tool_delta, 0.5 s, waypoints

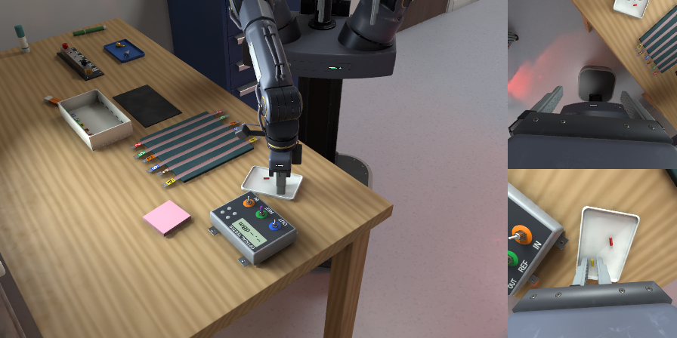R 44 781 888, 0 100 0, 11 0 99, 15. L 207 486 1150, 0 100 0, -98 0 20, 110. Camera 1597, -2 63 77, 100 3 0

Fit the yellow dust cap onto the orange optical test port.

R501498481500500486500 L500500500500500500500
